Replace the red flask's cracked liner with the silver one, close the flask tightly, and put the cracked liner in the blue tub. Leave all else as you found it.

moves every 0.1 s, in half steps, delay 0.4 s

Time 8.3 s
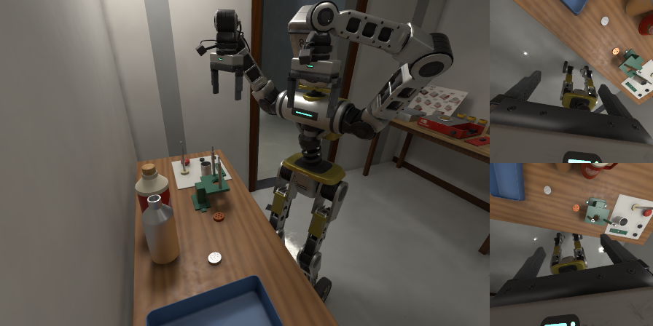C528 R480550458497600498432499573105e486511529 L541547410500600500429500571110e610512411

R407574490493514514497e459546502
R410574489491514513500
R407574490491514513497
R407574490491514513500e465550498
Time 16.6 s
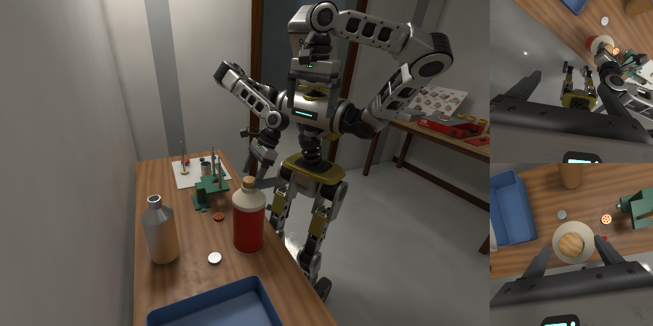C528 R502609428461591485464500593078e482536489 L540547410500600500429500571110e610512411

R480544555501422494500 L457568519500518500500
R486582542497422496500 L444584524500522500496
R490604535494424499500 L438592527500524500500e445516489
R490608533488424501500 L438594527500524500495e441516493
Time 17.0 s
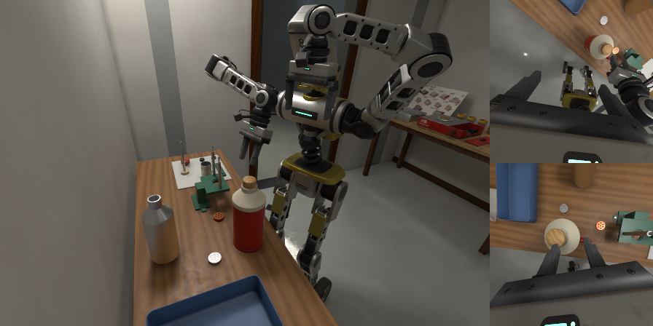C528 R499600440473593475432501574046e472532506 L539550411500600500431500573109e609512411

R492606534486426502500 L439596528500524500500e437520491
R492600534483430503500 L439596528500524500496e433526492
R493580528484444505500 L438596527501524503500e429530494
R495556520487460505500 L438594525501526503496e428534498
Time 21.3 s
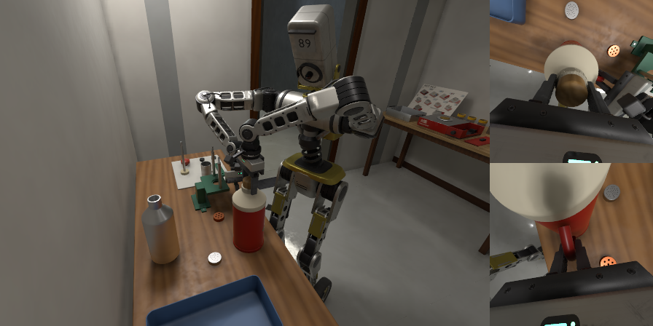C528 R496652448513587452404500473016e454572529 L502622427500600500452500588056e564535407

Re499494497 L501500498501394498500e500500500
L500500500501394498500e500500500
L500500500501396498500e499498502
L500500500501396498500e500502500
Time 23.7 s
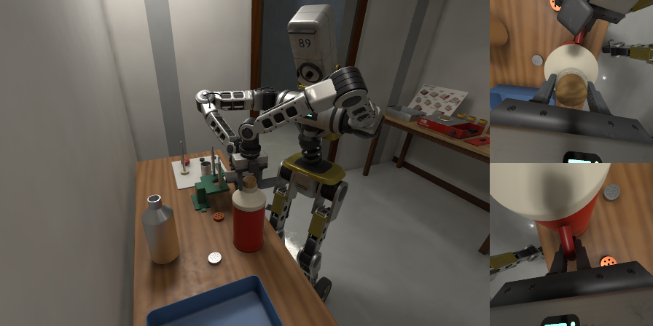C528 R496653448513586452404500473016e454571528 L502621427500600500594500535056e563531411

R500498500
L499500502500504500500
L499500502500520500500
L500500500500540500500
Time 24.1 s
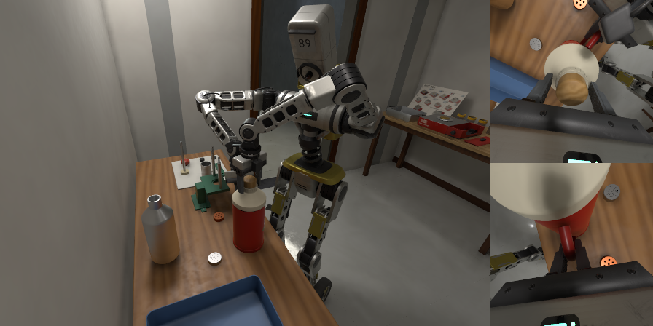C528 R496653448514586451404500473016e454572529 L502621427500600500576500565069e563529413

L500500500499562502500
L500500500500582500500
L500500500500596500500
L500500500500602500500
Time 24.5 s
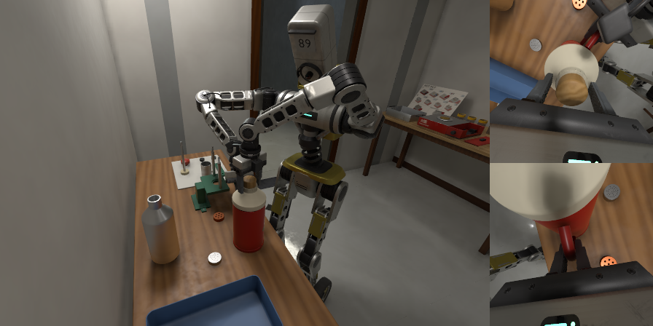C528 R496653448514586451404500473016e454572529 L502621427500600500579500561069e563529413

L500500500500606500500
L500500500500606500500
L501500498499606502500
L501500498501608503500
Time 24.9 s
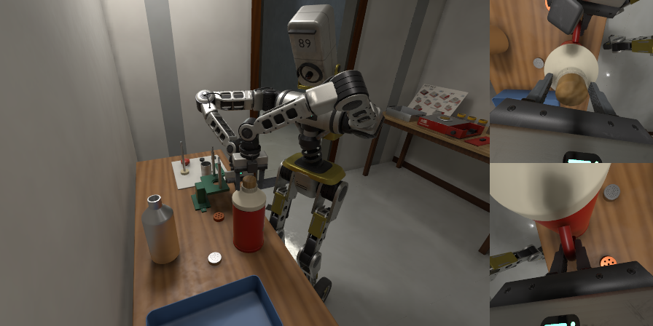C528 R496653448514586452404500473016e454571529 L502621427500600500600500509069e564533409

L500500500500608500500
L500500500500606500500
L500500500500606500500e503516490
L502500501500608500500
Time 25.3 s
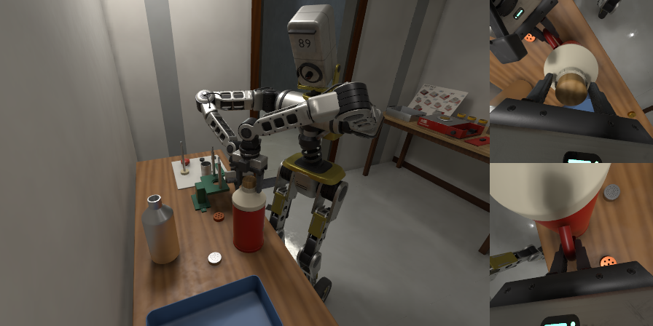C528 R496653448514586452404500473016e454571529 L502621427500600500577500436069e565539404

L502500501500608500500
L500500500500606500500
L500500500500606500500
L500500500499608502500
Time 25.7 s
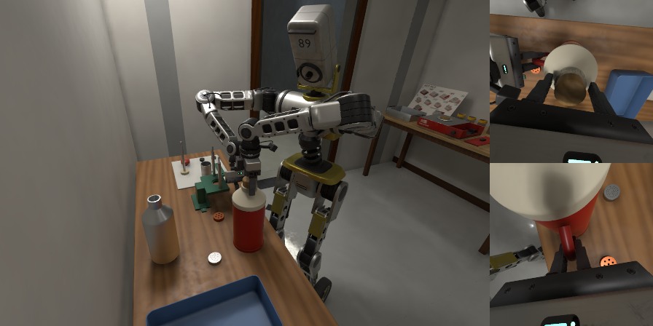C528 R496653448514586452404500473016e454571529 L502621427500600500509500400069e566544400

L500500500502608501500e501514494
L500500500500606500500
L500500500500606500500
L500502500500608500500
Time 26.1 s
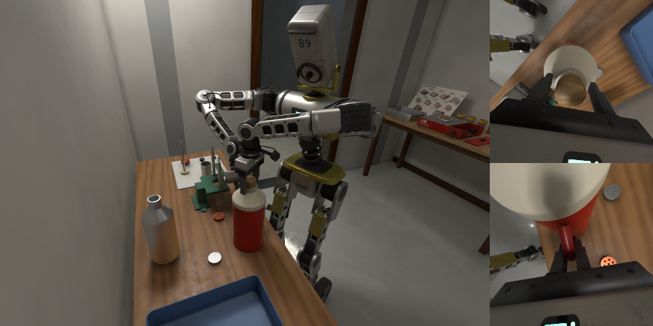C528 R496653448514586452404500473016e454571529 L502621427500600500436500423069e566548398

L500500500500608500500
L500500500499606502500e502510496
L502500501500596500500
L500500500500582500500
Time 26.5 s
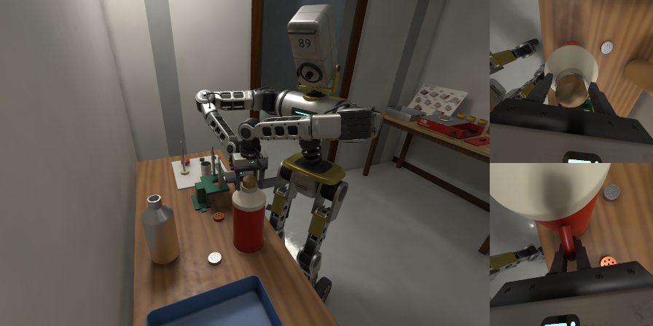C528 R496653448514586452404500473016e454571528 L502621427500600500400500492069e566552397

L500500500500564500500
L500500500500544500500
L500500500500524500500
L500500500
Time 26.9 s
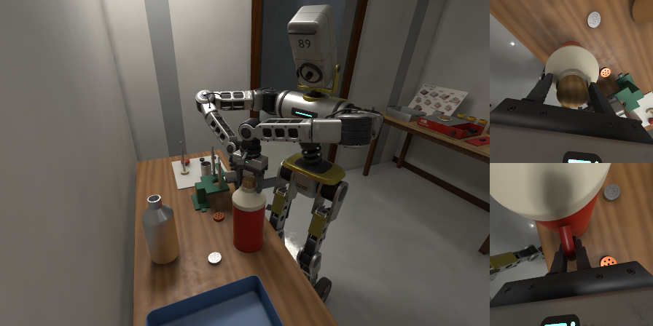C528 R496653448514586452404500473016e454572529 L502621427500600500422500563069e567555396

hold
L499500502500500500460
L500500500500500500460
L500500500500500500460
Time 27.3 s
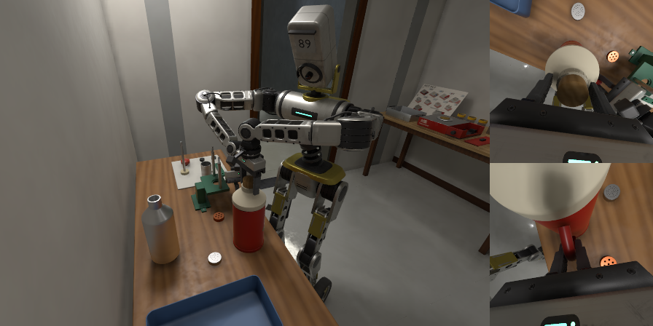C528 R496653448514586452404500473016e454572529 L502621427500600500448500586069e567556395

L503500499500498500490
L503500499500498500490
L501500498500500500490
hold
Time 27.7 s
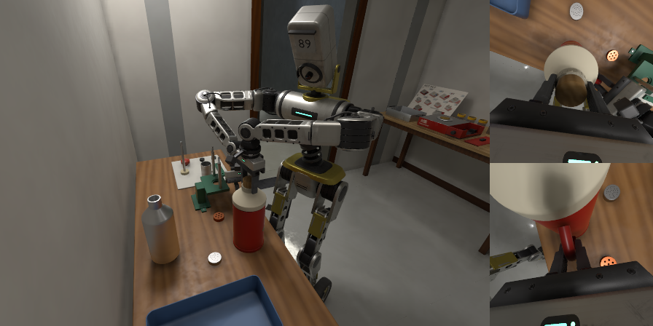C528 R496652448514586451404500473016e454571528 L502621427500600500449500586055e566556396

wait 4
L501500498498480499500
L501500498498458499500
L501500498501436498500e498488504
L501500498501418498500
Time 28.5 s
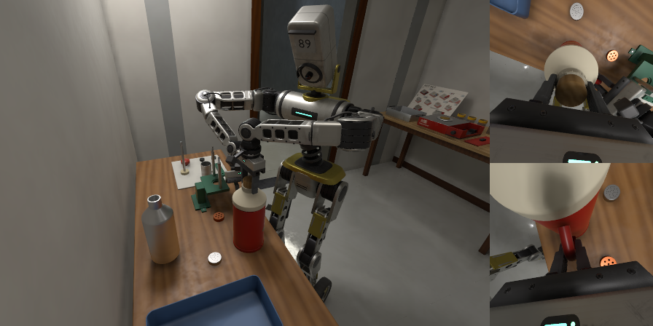C528 R496652448513586452404500473016e454571528 L502621427500600500449499586055e567556395

L502500501500404500500
L502500501498396499500
L500500500501394498500e499482506
L501500498501394498500
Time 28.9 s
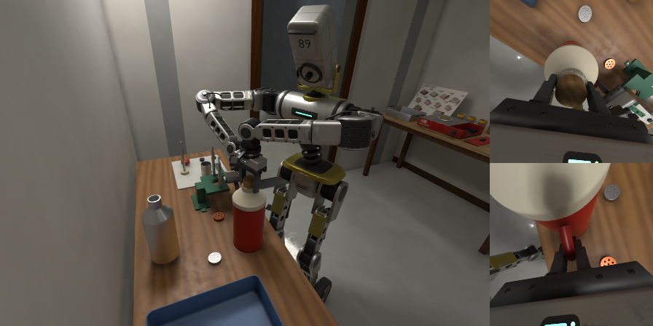C528 R496652448514586452404500473016e454571528 L502621427500600500428500569055e567555396

L500500500500394500500
L500500500500394500500
L500500500500394500500
L500500500500394500500e497480510
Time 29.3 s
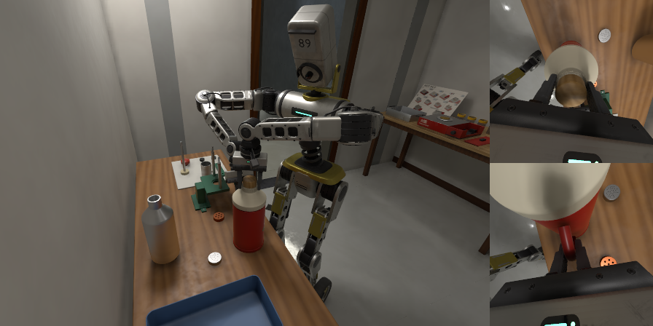C528 R496652448514586451404500473016e454571529 L502621427500600500400500502055e566552397

L500500500500394500500
L498500499500394500500
L498500499500394500500
L498500499500394500500e498476513
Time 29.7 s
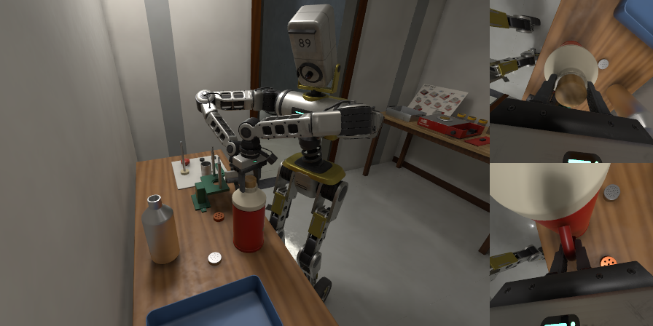C528 R496652448514586451404500473016e454571529 L502621427500600500427500431055e566549398

L498500499500394500500
L498500499500394500500
L501500498500394500500
L501500498500394500500e498474517
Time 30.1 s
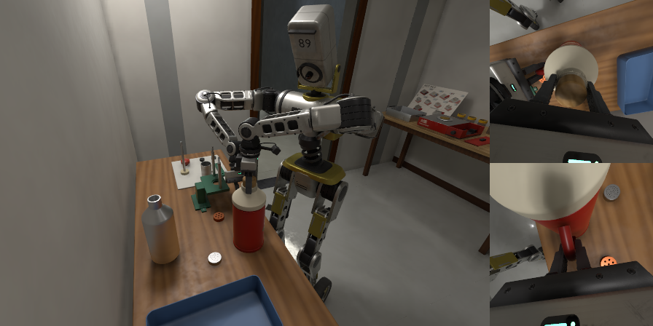C528 R496652448514586451404500473016e454571529 L502620427500600500497500400055e566545400

L499500497500394500500
L498500499500392500500
L498500499500392500500
L501500498500396500500
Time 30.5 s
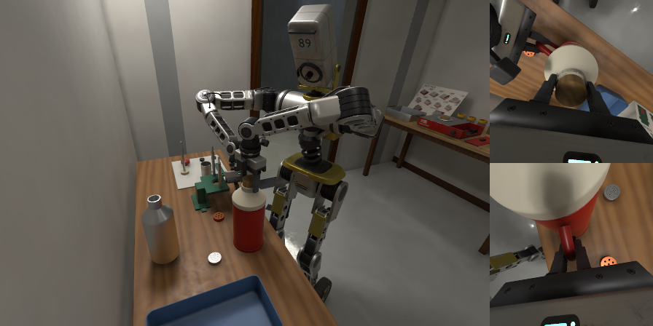C528 R496652448514586452404500473016e454571528 L502620427500600500568500427055e565540403

L501498498500406500500
L500498500500416500500
L500498500498436499500
L500498500498456499500
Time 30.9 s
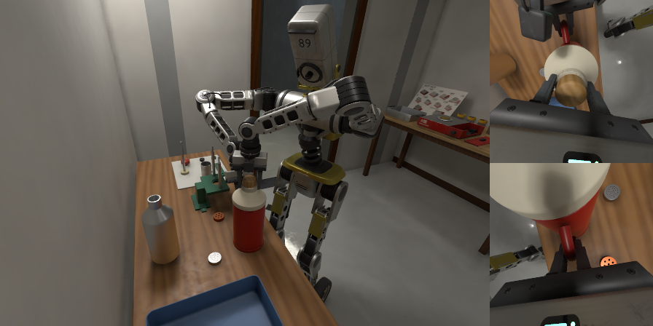C528 R496652448514586452404500473016e454571528 L502620427500600500600500497055e564535407

L501496498500476500500
L501494498
hold
hold
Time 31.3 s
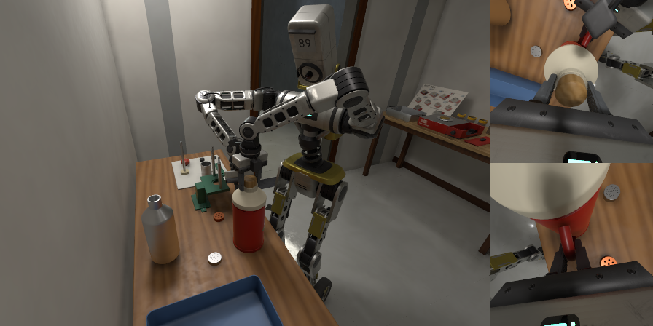C528 R496652448514586451404500473016e454571529 L502620427500600500584500554055e564531411

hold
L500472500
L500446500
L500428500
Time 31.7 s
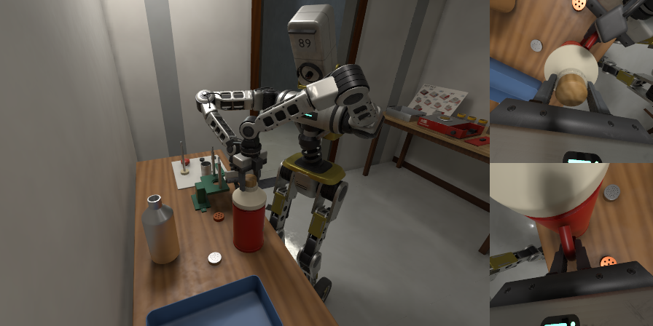C528 R496652448514586451404500473016e454571529 L502619427500600500578500563055e564530412

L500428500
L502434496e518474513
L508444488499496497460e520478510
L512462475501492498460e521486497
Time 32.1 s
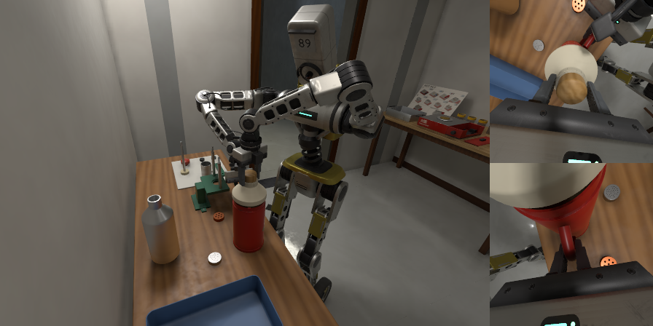C528 R496652448514586451404500473016e454571529 L502612427500600500578500563057e566527412

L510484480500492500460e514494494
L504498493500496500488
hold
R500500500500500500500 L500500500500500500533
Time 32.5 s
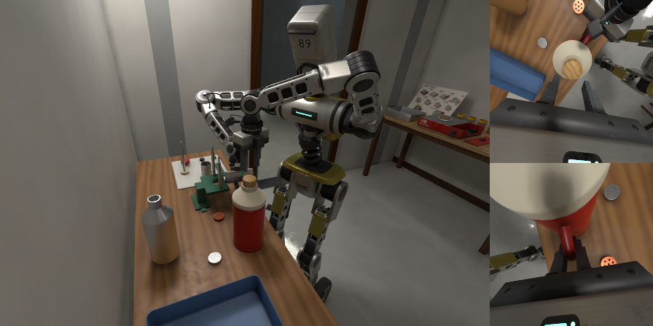C528 R496653448514586451404500473016e454572529 L503598425500600500577500564027e570522414

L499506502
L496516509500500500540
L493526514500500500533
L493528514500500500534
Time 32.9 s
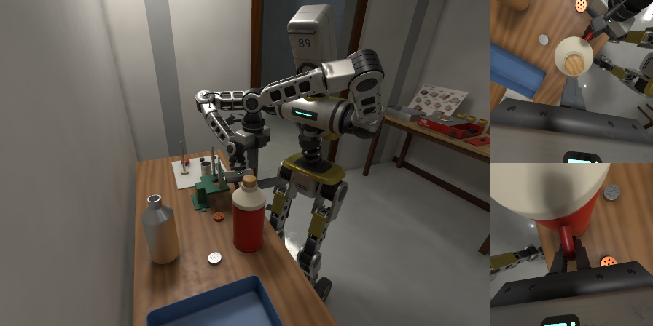C528 R496652448514586451404500473016e454571529 L504598423500600500575500566000e572521413

L497530512
L497534510
L497546505
L498556504
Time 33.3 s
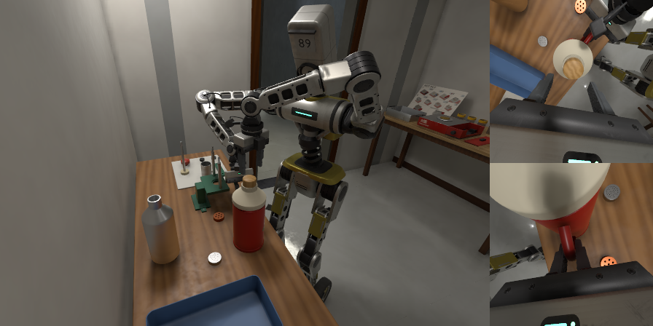C528 R496653448514586451404500473016e454572529 L503601425500600500575500566081e570522414

L499558502
L500554500
L500538500
hold
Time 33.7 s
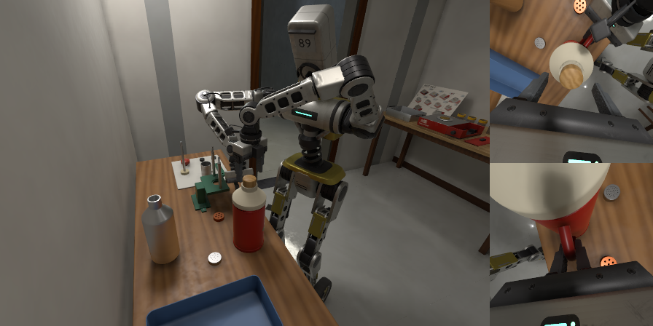C528 R496652448514586451404500473016e454572529 L502610427500600500575500566084e567525414

L501502498
L500500500500500500460
L500500500500500500460
L500500500500500500460
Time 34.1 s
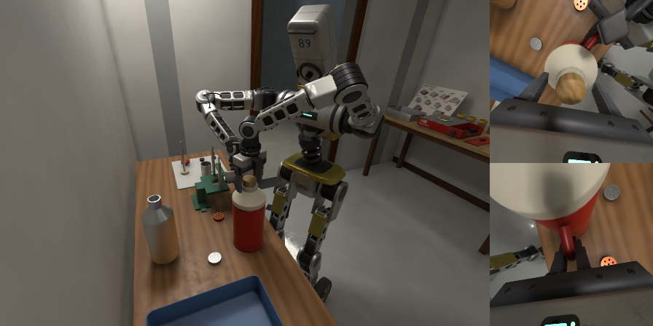C528 R496652448514586451404500473016e454572529 L502620427500600500575500566084e564529413

L500498500500500500460
L500498500500500500490
L500498500500500500490
L500498500500500500490
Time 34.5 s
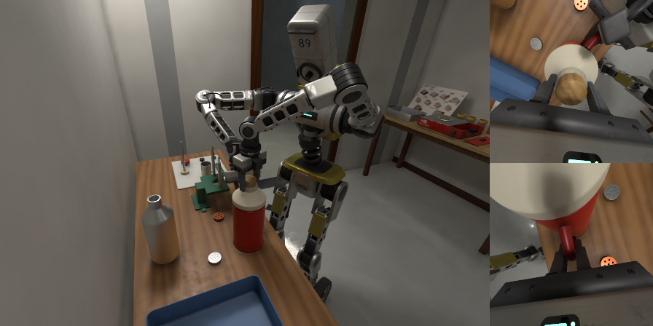C528 R496653448514586451404500473016e454572529 L502620427500600500575500566055e563529413

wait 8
L500492500
L500488500
L500484500
L500484500
L500488500
hold
hold
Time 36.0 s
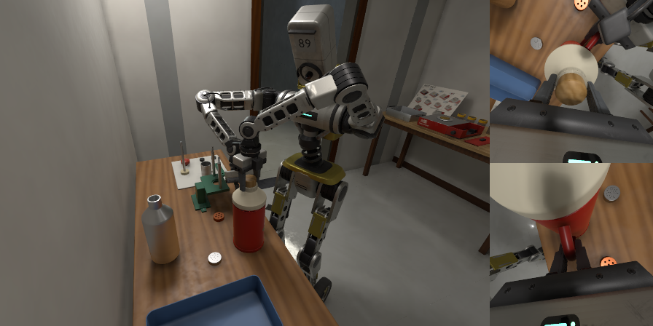C528 R496652448514586451404500473016e454571529 L502619427500600500575500567055e564529413

L502500501
L502496501
L500474500
L500450500
L500434500
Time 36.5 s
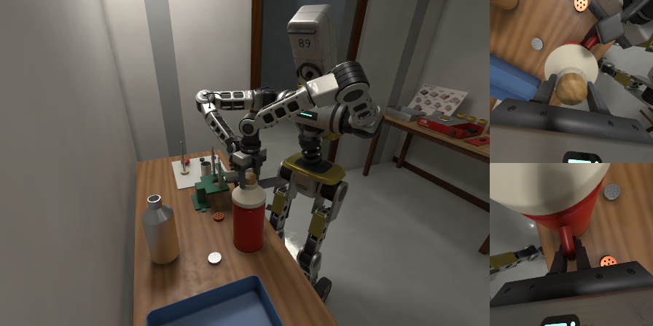C528 R496653449514586452404500473016e454571529 L502617427500600500575500566055e564528413

L501428498
L504436493500498500500
L508450484500494500500
L519464462500488500500
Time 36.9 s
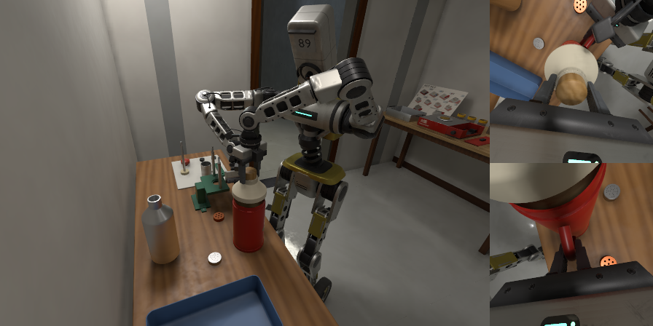C528 R496652448514586452404500473016e454571529 L502610427500600500575500566055e566526413

R500500500500500500530 L530472439500482500500
L541476417500474500500
R500500500 L547476405500470500500
L547474400498468499500e554510462
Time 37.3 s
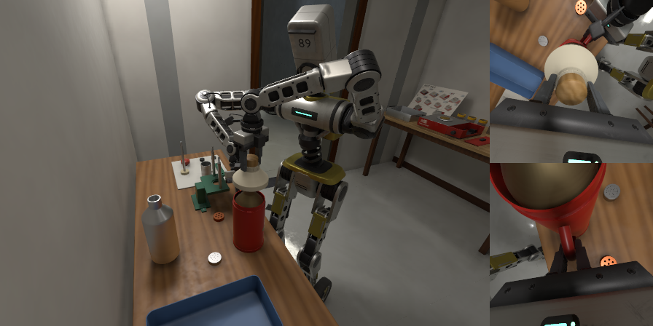C528 R496653448514586452404500473016e454571528 L503598425500600500573500569055e571522414

R499496502 L548474399499468497500e551516460
R496474513 L549474399501468498500e549524459
R492446525500502500506 L549474401500468500500e547526463
R491422527500508500500 L546474407498470499500e542530465
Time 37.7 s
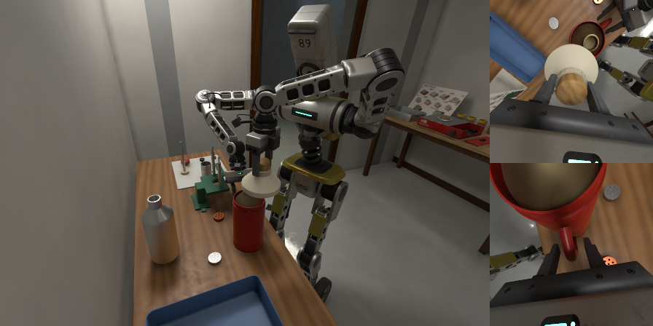C528 R496652448514586452404500473046e454571528 L512592407499600500558500581055e581520409

R494406517497514501513 L543476412498472499500e532528471
R498392499497524501500 L534484430500478500500
R501384485497532501507 L524490452500484500500
R508394466496534500500 L510492476498492499500
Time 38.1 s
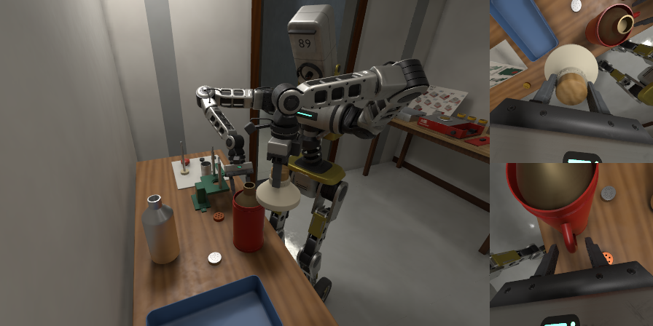C528 R495645452513586451403500475052e454568533 L522587386500600501537500593055e592525400

R515418447496536500500e513446437 L504496493
R525452421494534499500e520456396 L500500500
R532480404493532501500
R531496415494526499500
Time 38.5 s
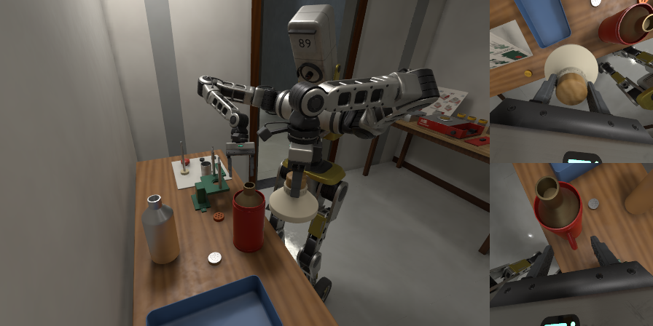C528 R495621451503585448400499493072e455557539 L529583372500600500523500597055e597529396

R522498437494518499500
R511500470
R503500490497502501500
hold
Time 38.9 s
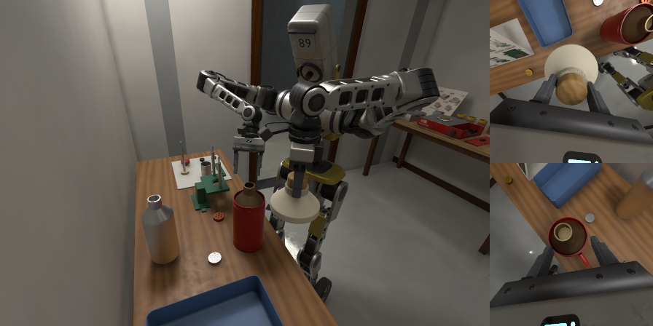C528 R501613434490583445402499517072e459548519 L529583372500600500523500597055e597529396

R500500500
hold
hold
L500500500
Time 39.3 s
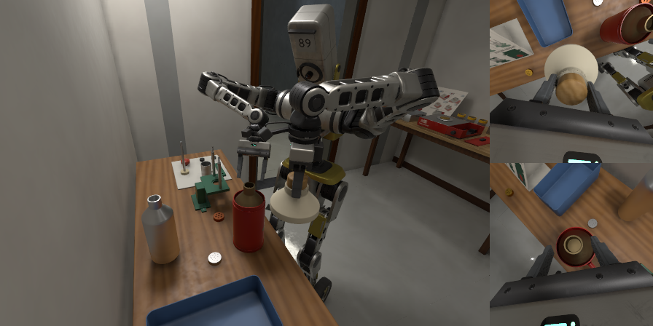C528 R502612428486582444403500523072e462548509 L529583372500600500523500597055e597529396

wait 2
R496522494
R494542490 L500500500
R495550488
R495542491
R498524495
hold
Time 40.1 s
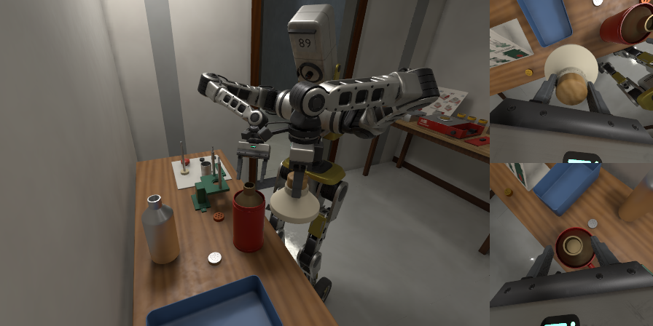C528 R502615427486582444403500523072e462549509 L529583372500600500523500597055e597529396

R500500500
R500500500500500500460
R500500500500500500460
R500500500500500500460
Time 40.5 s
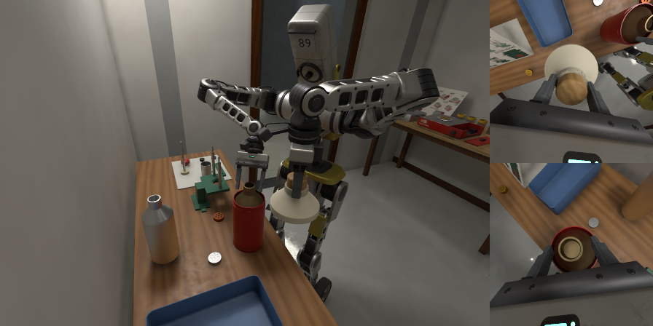C528 R501623426486582444403500523072e461555506 L529583372500600500523500597055e597529396

R500500500500500500490
R500500500500500500490
R500500500500500500490
hold
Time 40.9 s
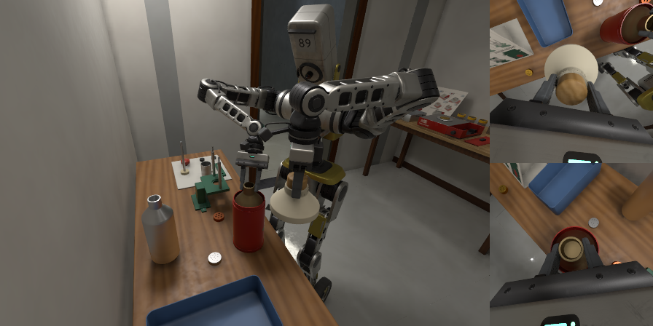C528 R501623426486582444403500523041e461555506 L529583372500600500523500597055e597529396

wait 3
R500472500
R500440500
R499410497
R500400500e510444525
R500394500e514444527 L500500500
R498394499e515450523
R499396497e514458520
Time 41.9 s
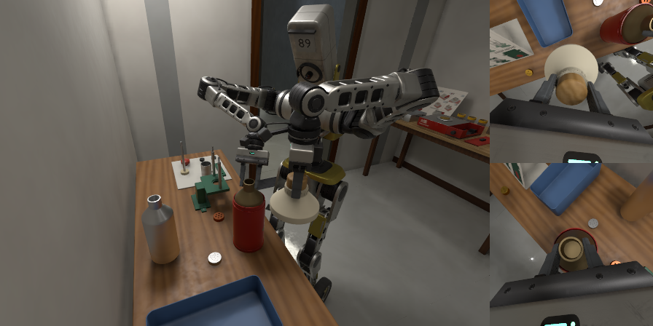C528 R501617426487582445403500523041e462551507 L529583372500600500523500597055e597529396

R499396497e514460518
R500396500e514464516
R500398500e516466512
R499410497e517472506
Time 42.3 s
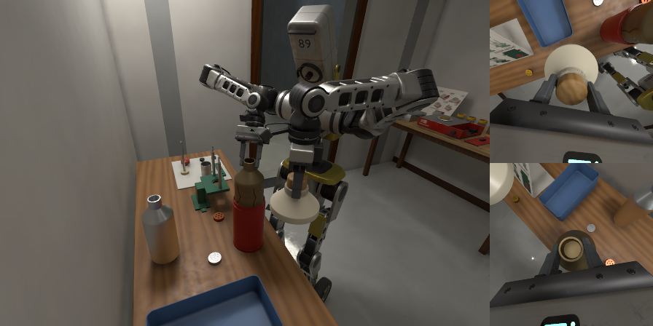C528 R501595426487582445403500523041e464540512 L529583372500600500523500597055e597529396

R497426492e516478499
R494454477e515486487
R486478455
R479492429
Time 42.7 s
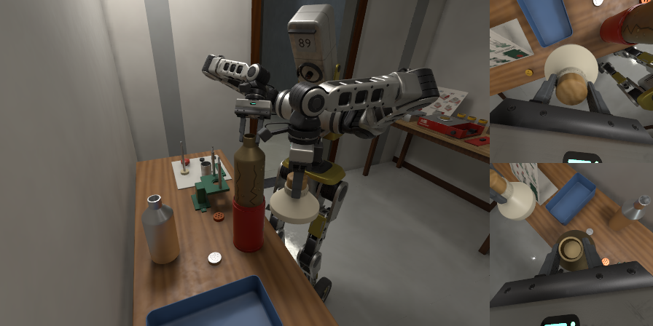C528 R501574426487582445403500523041e468532516 L529583372500600500523500597055e597529396

R472498408500502500500
R470500398
R470502398
R473508409
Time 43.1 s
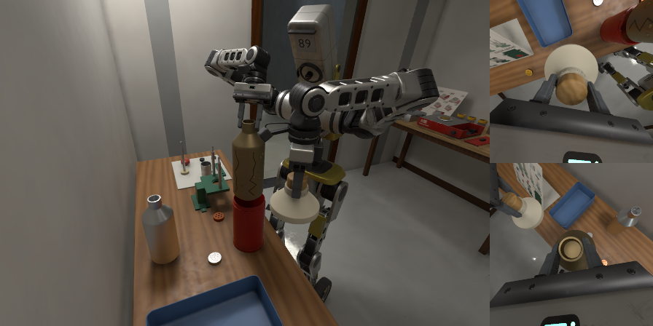C528 R500563421487582444403500523041e471529513 L529583372500600500523500597055e597529396

R478524422
R488556452
R496588480
R499604497e478534500
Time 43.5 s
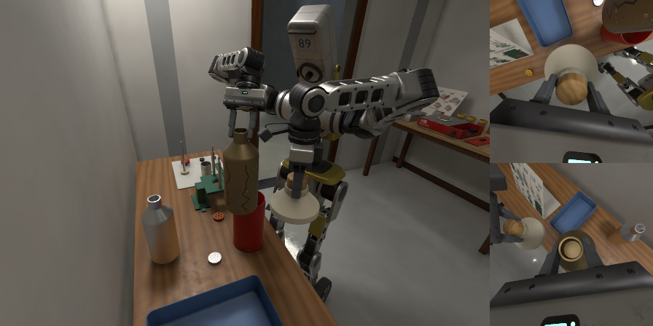C528 R493563400486582445403500524041e477533497 L529583372500600500523500597055e597529396

R499606502e480534499
R500606500e485538495
R502606501
R502604501501502498500
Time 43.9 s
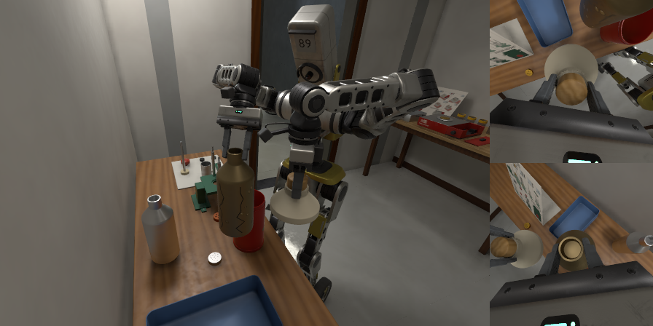C528 R490574389486582444403500524041e479540489 L529583372500600500523500597055e597529396

R502600501
R503586499
R501568498
R500548500
